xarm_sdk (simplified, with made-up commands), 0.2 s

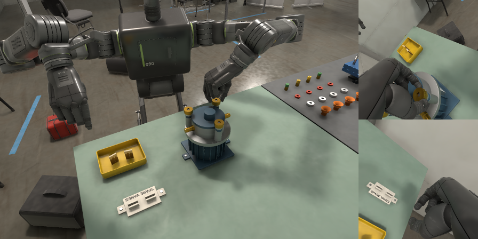R 563 -220 1050, 0 1 -100, 97 26 0, 7, tips 15 31 124, 15 63 125, 6 44 74, -10 40 66, -22 39 60. L 448 151 978, 2 1 -100, 6 100 1, 11, tips 15 -29 124, 16 -65 125, 6 -45 63, -10 -43 56, -22 -42 51. Base. Camera 1037 -51 1417, -76 10 -65, 17 98 -5
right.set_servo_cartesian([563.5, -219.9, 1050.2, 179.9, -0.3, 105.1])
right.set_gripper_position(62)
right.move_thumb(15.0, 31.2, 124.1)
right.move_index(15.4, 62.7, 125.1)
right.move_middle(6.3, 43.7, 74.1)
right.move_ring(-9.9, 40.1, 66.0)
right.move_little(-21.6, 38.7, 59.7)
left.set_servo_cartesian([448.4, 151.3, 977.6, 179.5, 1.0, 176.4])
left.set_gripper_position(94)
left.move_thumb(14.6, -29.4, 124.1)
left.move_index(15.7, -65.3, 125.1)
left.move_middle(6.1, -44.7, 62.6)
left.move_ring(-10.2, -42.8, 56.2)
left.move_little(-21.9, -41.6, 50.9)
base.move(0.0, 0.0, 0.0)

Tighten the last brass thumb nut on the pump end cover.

right.set_servo_cartesian([563.9, -219.6, 1050.1, 180.0, -0.3, 105.1])
right.set_gripper_position(65)
right.move_thumb(14.4, 31.4, 124.6)
right.move_index(15.4, 62.7, 124.6)
right.move_middle(6.1, 43.0, 73.4)
right.move_little(-21.3, 38.8, 59.8)
left.set_servo_cartesian([451.6, 150.0, 977.7, 179.5, 0.4, 165.4])
left.set_gripper_position(0)
left.move_thumb(11.6, -46.5, 118.1)
left.move_index(17.9, -47.6, 119.3)
left.move_middle(6.1, -44.4, 63.3)
left.move_ring(-10.6, -42.6, 56.0)
left.move_little(-21.4, -41.2, 51.4)
